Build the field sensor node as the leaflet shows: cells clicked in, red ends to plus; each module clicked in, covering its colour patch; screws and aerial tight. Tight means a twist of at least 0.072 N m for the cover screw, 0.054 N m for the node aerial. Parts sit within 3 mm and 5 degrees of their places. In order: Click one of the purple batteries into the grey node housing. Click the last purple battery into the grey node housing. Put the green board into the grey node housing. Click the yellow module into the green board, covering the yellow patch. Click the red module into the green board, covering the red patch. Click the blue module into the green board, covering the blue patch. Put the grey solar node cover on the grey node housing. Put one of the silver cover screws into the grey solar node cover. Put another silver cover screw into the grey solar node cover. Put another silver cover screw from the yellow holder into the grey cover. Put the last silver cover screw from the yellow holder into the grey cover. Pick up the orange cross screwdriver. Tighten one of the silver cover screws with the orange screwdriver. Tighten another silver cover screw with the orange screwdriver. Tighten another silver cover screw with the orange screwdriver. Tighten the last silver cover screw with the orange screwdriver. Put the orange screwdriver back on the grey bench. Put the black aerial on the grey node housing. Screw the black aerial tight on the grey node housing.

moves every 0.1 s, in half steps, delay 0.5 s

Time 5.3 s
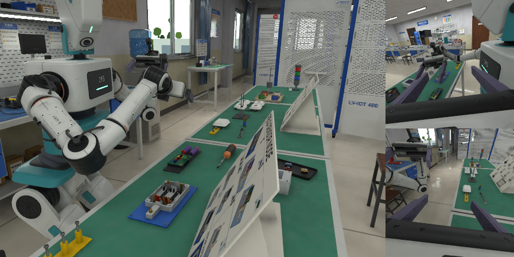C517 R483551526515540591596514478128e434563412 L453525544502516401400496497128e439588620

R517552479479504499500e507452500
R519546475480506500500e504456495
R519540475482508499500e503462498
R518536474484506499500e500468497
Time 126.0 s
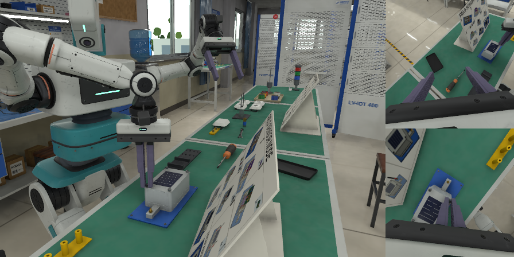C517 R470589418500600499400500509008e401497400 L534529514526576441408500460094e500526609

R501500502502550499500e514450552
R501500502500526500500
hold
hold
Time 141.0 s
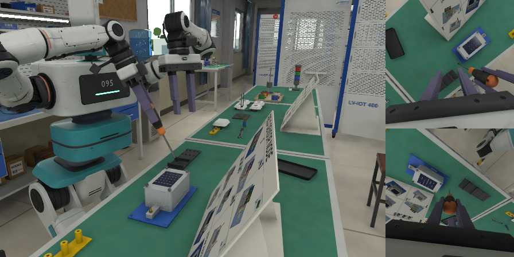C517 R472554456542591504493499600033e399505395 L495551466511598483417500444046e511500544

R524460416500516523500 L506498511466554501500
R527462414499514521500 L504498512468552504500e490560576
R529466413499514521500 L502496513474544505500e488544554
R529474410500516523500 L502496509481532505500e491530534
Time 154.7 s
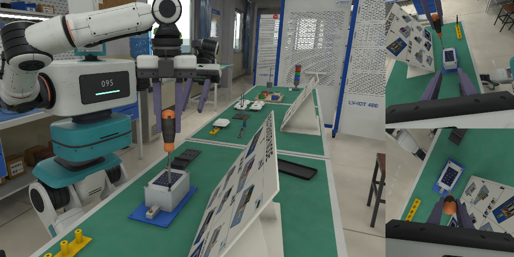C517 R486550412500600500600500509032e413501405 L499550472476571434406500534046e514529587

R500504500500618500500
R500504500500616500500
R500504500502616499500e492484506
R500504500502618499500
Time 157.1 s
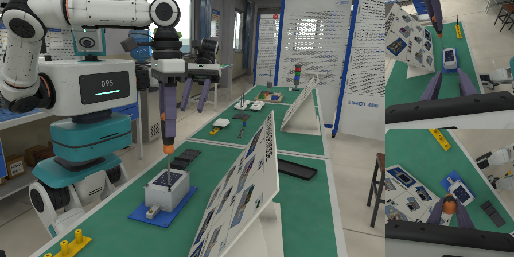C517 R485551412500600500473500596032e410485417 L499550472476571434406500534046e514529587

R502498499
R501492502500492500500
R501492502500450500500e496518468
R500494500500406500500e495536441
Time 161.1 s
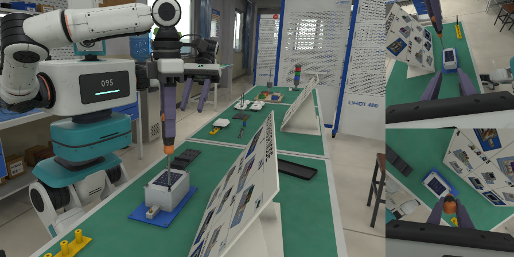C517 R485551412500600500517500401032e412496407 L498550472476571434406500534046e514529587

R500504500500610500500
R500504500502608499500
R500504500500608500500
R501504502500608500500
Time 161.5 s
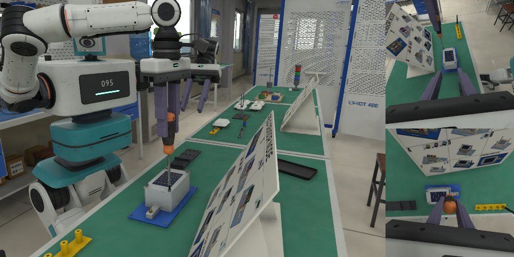C517 R485551412500600500438500422032e411493409 L499550472476571434406500534046e514529587

R501504502500608500500
R501504502500610500500
R501504502500610500500
R501504502500602500500
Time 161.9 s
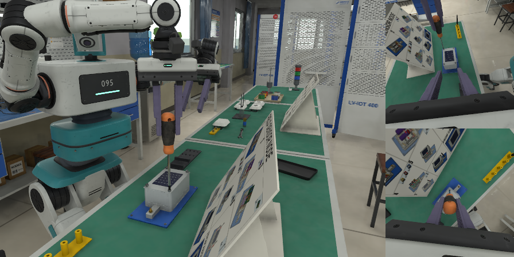C517 R485551412500600500400500494032e411490411 L499550472476571434406500534046e514529587

R500504500500562500500
R500504500500522500500
hold
hold
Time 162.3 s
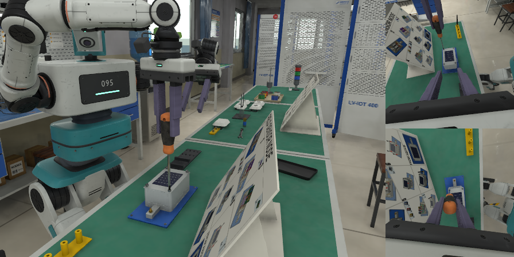C517 R485551412500600500428500570032e410487414 L499550472476571434406500534046e514529587

R502490499500492500500
R500478500500478500500
R497474500500446500500
R494484502500412500500
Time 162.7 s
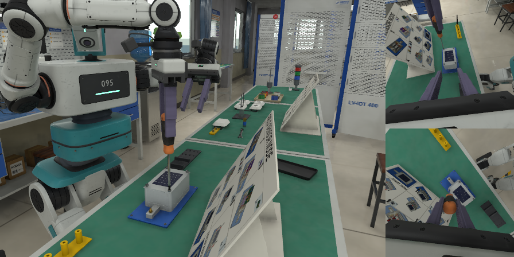C517 R485551412500600500468500595032e410485416 L499550472476571434406500534046e514529587

R492492503500398500500
R492496503500396500500e492506486
R491494504500396500500
R490496503500396500500 L500500500
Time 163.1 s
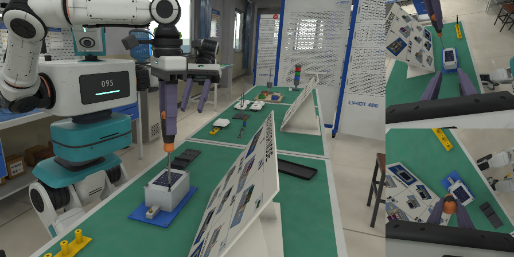C517 R485549412500600500461500592032e411485417 L499550472476571434406500534046e514529587

R490496503500396500500
R490498503500396500500
R489496506500394500500
R489498506500394500500
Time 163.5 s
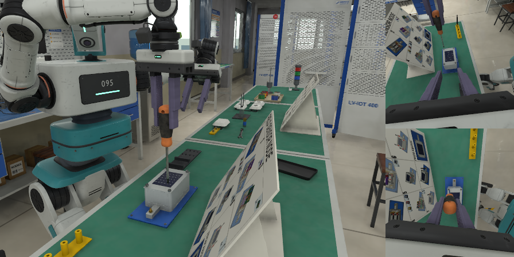C517 R484546413500600500409500542032e409486413 L499550472476571434406500534046e514529587

R490498503500396500500e496510488
R490498503500396500500e496508491
R489498506500396500500e496512488
R491498504500396500500e498514487
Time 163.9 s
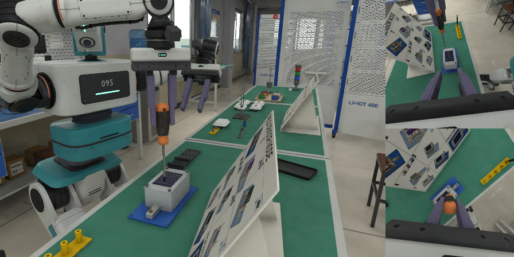C517 R482545414500600500407500464032e407489409 L499550472476571434406500534046e514529587

R491500504500396500500e498514487
R488500504498396501500e498514487
R488500504501394502500e498514487
R491500504501394502500
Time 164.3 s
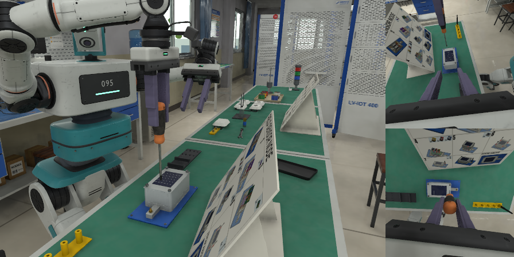C517 R479545415500600500463500407032e406492406 L499550472476571434406500534046e514529587

R491500504500396500500
R490500503500396500500
R490500503500396500500
R489502506500396500500e490498497
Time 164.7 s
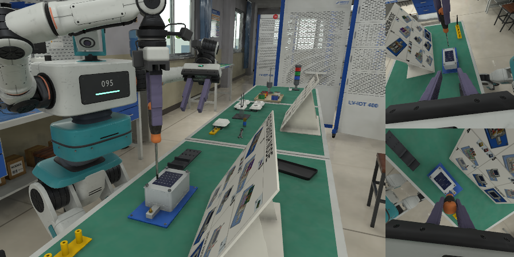C517 R477545415500600499541499409032e405495403 L499550472476571434406500534046e514529587

R489502506498396501500e490492500
R489500506500394500500e494504495
R490502503500394500500e492500496
R491504502500396500500e492500496
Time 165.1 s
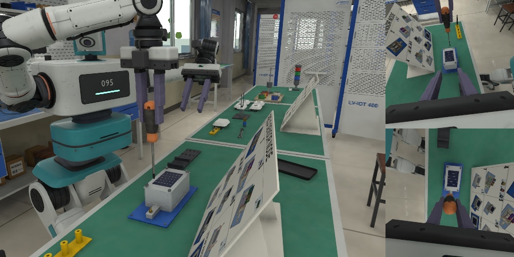C517 R475545416500600500594500467032e404499400 L499550472476571434406500534046e514529587

R491504504498396501500e498508494
R492506503498400501500e501516492
R496506501500416500500e501516492
R497504500500438500500
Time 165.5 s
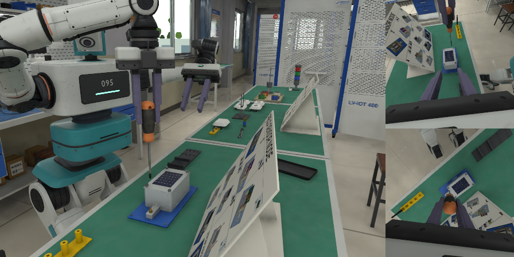C517 R472545417500600500589500546032e403499399 L499550472476571434406500534046e514529587

R498502501500466500500
hold
R500500500500498500500
hold
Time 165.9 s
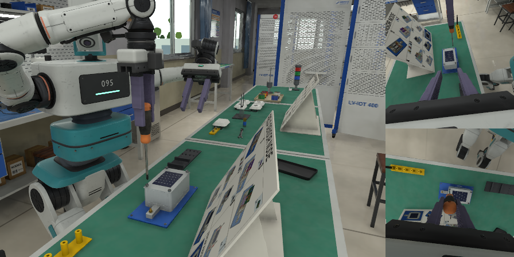C517 R470546418500600500529500596032e402501398 L499550472476571434406500534046e514529587

hold
R500508500
R500516500
R500520500
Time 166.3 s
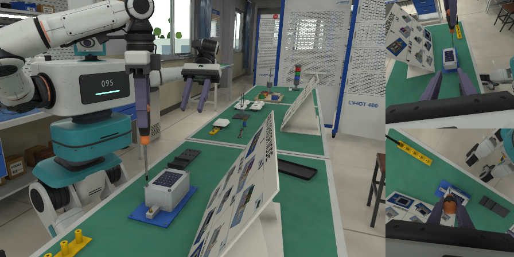C517 R470547418500600500500500600032e402503397 L499550472476571434406500534046e514529587

R500516500500508500500
R500510500500548500500
R500510500500592500500e494486505
R502508499501612502500e493480508
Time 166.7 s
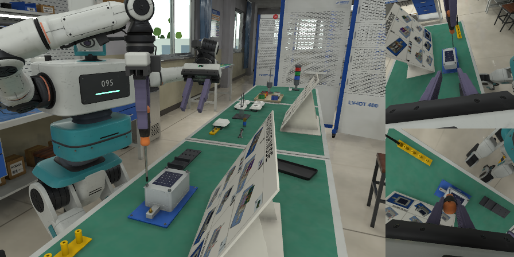C517 R470548418500600500499500600032e402503396 L499550472476571434406500534046e514529587

R502508499501616502500e495482506
R500508500500616500500e494484505
R500508500500614500500e492484506
R502508499502614499500e493484508
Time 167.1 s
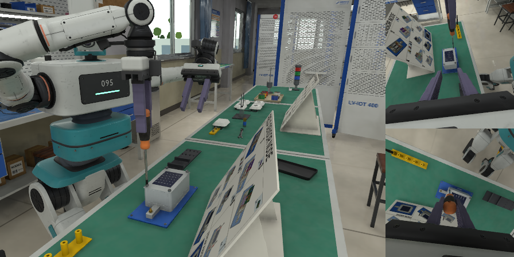C517 R470550418500600500525500597032e401504396 L499550472476571434406500534046e514529587

R502508499500616500500e493484508
R503508500500616500500e494482509
R502508499502616499500e492480509
R502508499502614499500e492482509
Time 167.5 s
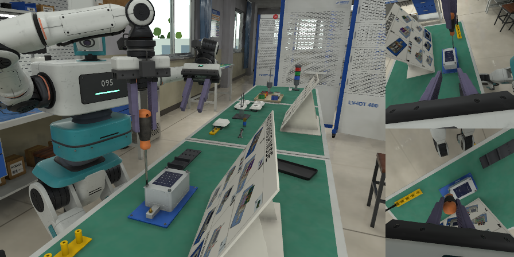C517 R470550418500600499591500542032e400499397 L498550472476571434406500534046e514529587

R502508499502614499500e493482510
R502508499500616500500e492480513
R502508499500616500500e492478513
R502508499499616498500e492478513
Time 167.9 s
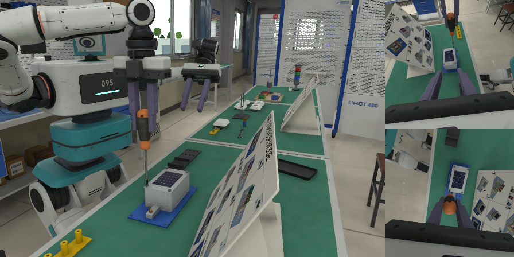C517 R470550418500600499590500457032e399495400 L499550472476571434406500534046e514529587

R502508499499616498500e492478516
R502508499499614498500e493476520
R502508499499614498500e493476520
R502508499499616498500e494474522
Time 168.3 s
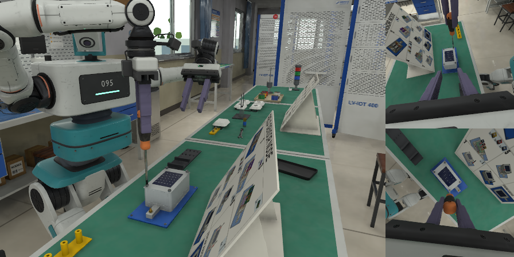C517 R470550418499600500524500403032e397490403 L499550472476571434406500534046e514529587

R502508499499616498500e497486512
R502508499499616498500e498494507
R500508497500616500500e497496502
R500508497500616500500e499502498
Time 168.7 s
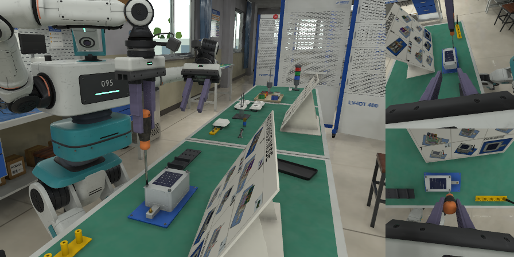C517 R470550418499600500441500419032e396485407 L499550472476571434406500534046e514529587

R502508499500614500500e500496503
R500508500500614500500
R500508500498612501500
R500508500498596501500
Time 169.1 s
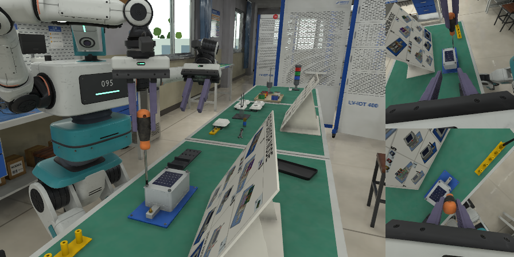C517 R470550418500600500400500495032e395482410 L499550472476571434406500534046e514529587

R500508500500576500500
R500510500500566500500e503476538
R500510500500550500500e507468555
R500508500498524501500e507480535
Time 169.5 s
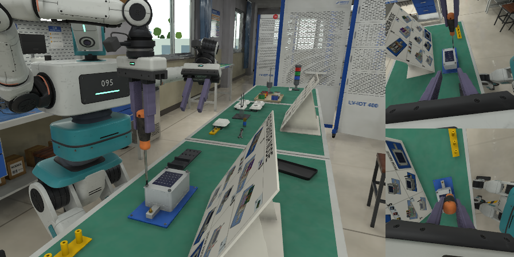C517 R470551418500600500432500574032e395480411 L498550472476571434406500534046e514529587

Re506494511
R500508497500502500500
hold
hold
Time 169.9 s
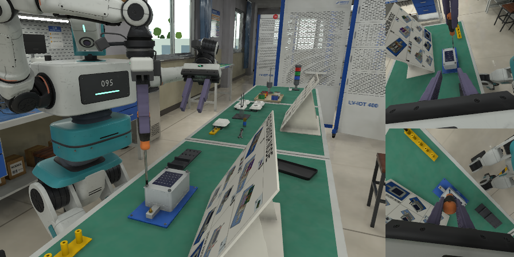C517 R470551418500600500483500598032e395475418 L498550472476571434406500534046e514529587

R500500500
R500494500500492500500
R500492500500450500500e499518468
R500494500498406501500e499536446
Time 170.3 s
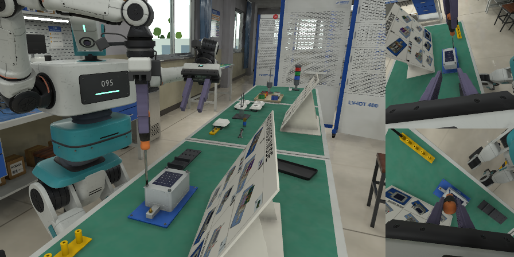C517 R470551418500600500489500599032e396472422 L498550472476571434406500534046e514529587

R500498497500388500500e501544442
R502500499500386500500
R500500500500386500500
R500500500500384500500
R502500499500384500500
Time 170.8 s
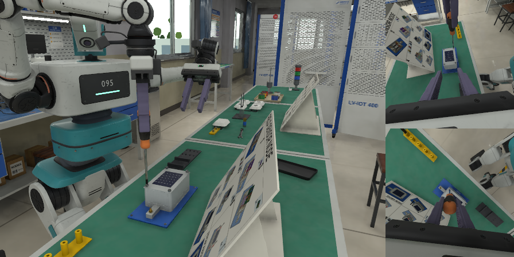C517 R470550418500600500473500596032e395474420 L499550472476571434406500534046e514529587

R500500500500386500500
R500500500500386500500e504522482
R500500500500384500500e503512490
R500500500500384500500
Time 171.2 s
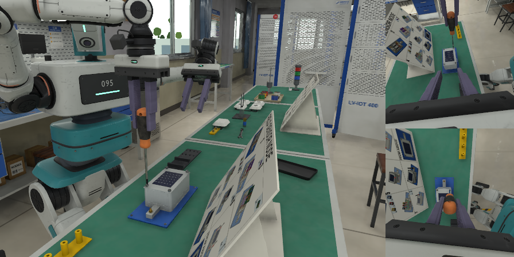C517 R470549418500600500409500540032e395482409 L499550472476571434406500534046e514529587

R500500500500384500500
R500500500500384500500e508520487
R503500500500386500500
R501500502500386500500
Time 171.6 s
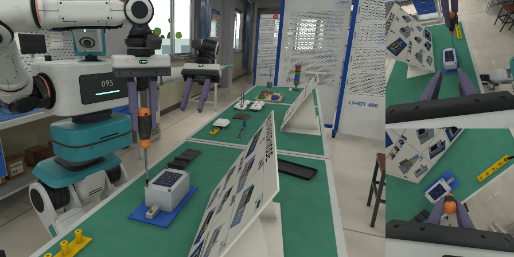C517 R470550418500600500411500454032e396488404 L499550472476571434406500534046e514529587

R500500500500384500500
R500500500500384500500e506518491
R500500500500384500500
R500500503500384500500
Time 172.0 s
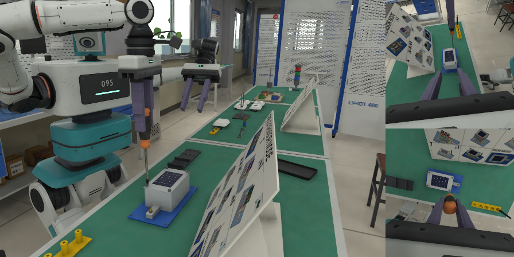C517 R470550418500600500480500402032e398492401 L499550472476571434406500534046e514529587

R500500500498384501500
R500500500498384501500e508514497
R500500503500392500500
R500506503500434500500
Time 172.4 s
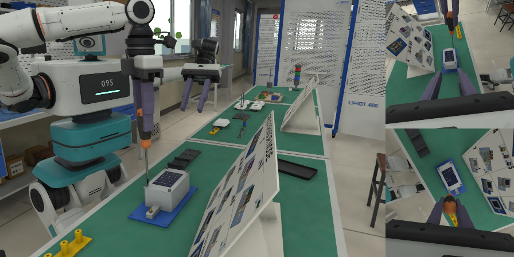C517 R470550418500600500564500423032e399497399 L499550472476571434406500534046e514529587

R499512498500486500500
R499512498500546500500
R502512499501594502500e494486505
R502512499501614502500
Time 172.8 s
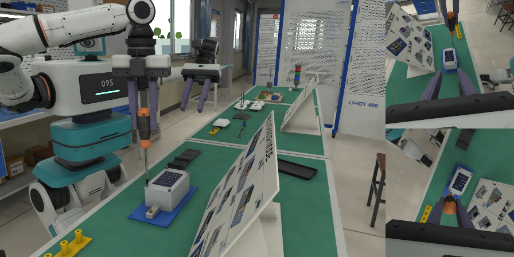C517 R470550418500600500600500502032e401501397 L499550472476571434406500534046e514529587

R500512500501618502500
R500512500501618502500
R500512500501618502500e493482508
R500512500501620502500e492480509
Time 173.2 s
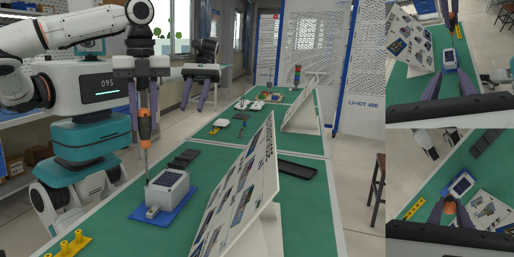C517 R470550418501600500599499516032e401502396 L498550472476571434406500534046e514529587

R500512500502620499500e492482509
R500512500502618499500e490484507
R500512500502618499500e492482509
R500512500502618499500e491480512
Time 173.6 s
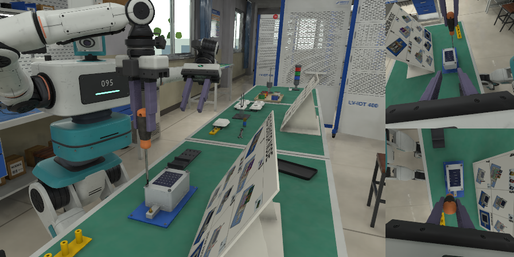C517 R470550418500600499575499434032e400498398 L498550472476571434406500534046e514529587

R502512499502618499500e493484510
R503512500502618499500e495488506
R503512500502620499500e494484509
R503514500502620499500e492480513
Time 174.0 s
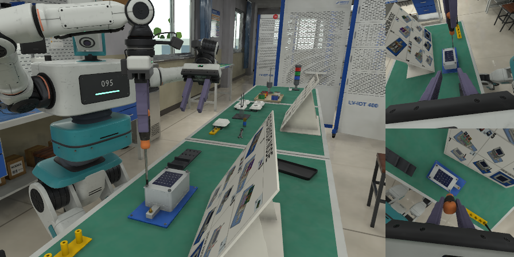C517 R470550418500600499496499400032e398493401 L498550472476571434406500534046e514529587

R503514500500618497500
R503514500500618497500
R502514499502618499500
R503514498502618499500
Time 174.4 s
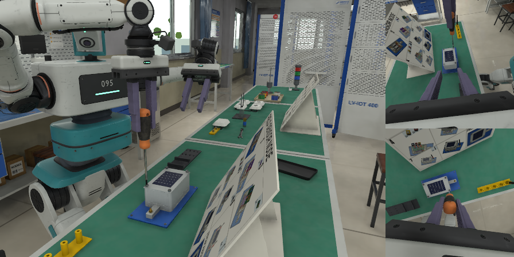C517 R470550418499600499420499441032e397489403 L498550472476571434406500534046e514529587

R502514499499616498500e496472528
R502514499499596498500e496476528
R502514499500576500500e500482523
R503514498500568500500e502472536
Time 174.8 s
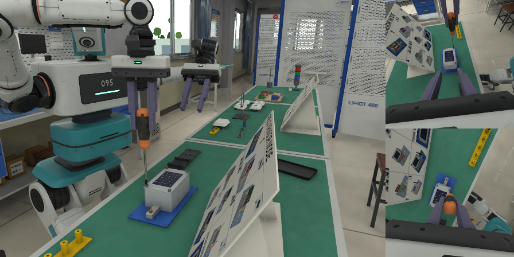C517 R470550418499600500403499526032e396484407 L498550472476571434406500534046e514529587

R502514499500554500500e505460559
R502514499500530500500e504472545
hold
hold
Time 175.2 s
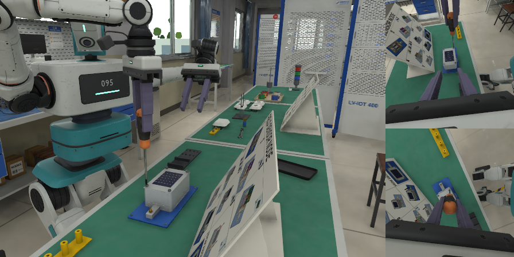C517 R470550419500600500453500588032e395479413 L498550472476571434406500534046e514529587

hold
R497496500500492500500
R497484500500476500500e495510481
R500484500501448502500e496522465
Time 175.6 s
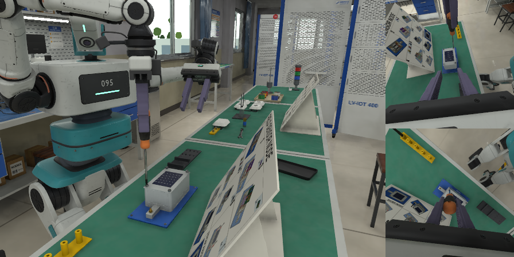C517 R470550419500600500488500599032e396472422 L498550472476571434406500534046e514529587

R502494499500420500500e498528458
R502500499500404500500e498536451
R500500500500398500500
R500498500500396500500
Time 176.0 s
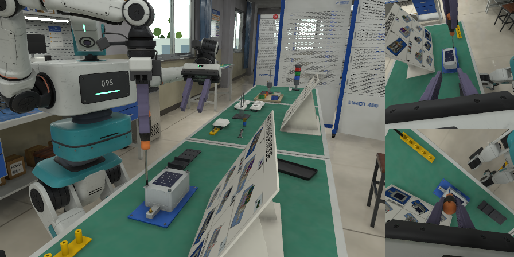C517 R470550418500600500486500599032e396472422 L499550472476571434406500534046e514529587

R500498500500394500500
R500500500500394500500
R500502500500396500500
R500500500500396500500
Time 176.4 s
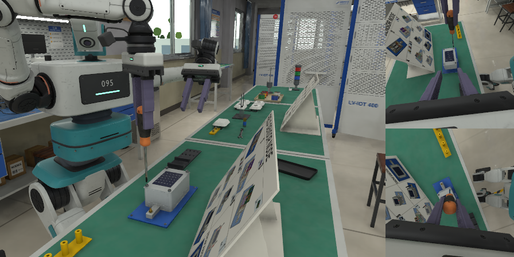C517 R470548418500600500435500576032e395478413 L499550472476571434406500534046e514529587

R500500500500396500500e503512490
R500500500500396500500
R500500500500394500500
R500500500500394500500e503518488
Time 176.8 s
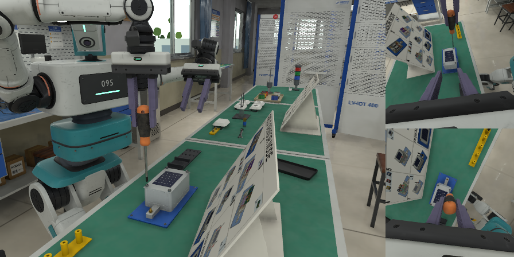C517 R470548418500600500400500505032e396484407 L499550472476571434406500534046e514529587

R500500500500396500500
R500498500500394500500
R500500500500394500500
R500500500500396500500e506516491
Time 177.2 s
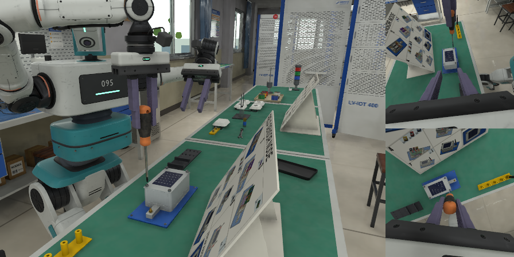C517 R470548418500600500427500431032e397488404 L499550472476571434406500534046e514529587

R498500501500396500500
R500500503500394500500
R500500500500394500500
R500500500500396500500e506514495
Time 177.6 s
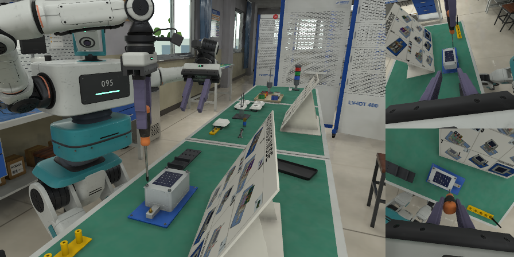C517 R470548418500600500501500400032e398493401 L499550472476571434406500534046e514529587

R500500500498396501500
R500498500498394501500
R500500500500394500500e505510496
R500500500500396500500e498496501
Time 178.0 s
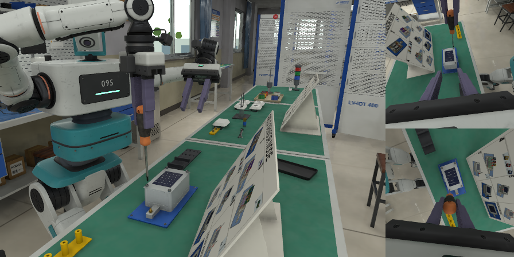C517 R470548418500600500573500432032e399497399 L499550472476571434406500534046e514529587

R500498500500396500500
R500498500498394501500e503502500
R500500500498394501500
R501500502500394500500e505508496
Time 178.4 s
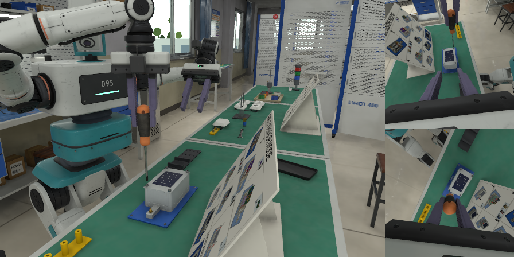C517 R470548418500600500600500506032e401501397 L499550472476571434406500534046e514529587

R500500500500398500500
R500500500500416500500
R500500500500438500500
R500500500500466500500
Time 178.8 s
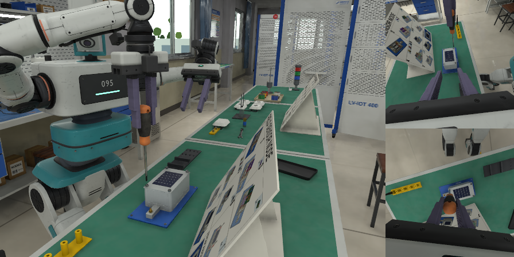C517 R470548418500600500564500577032e401501397 L499550472476571434406500534046e514529587

hold
R500500500500498500500
hold
hold
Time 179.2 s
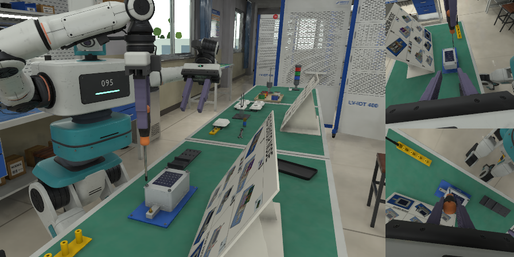C517 R470548418500600500495500600032e402504396 L499550472476571434406500534046e514529587

R500506500
R503514500
R502516499
R500514500500508500500
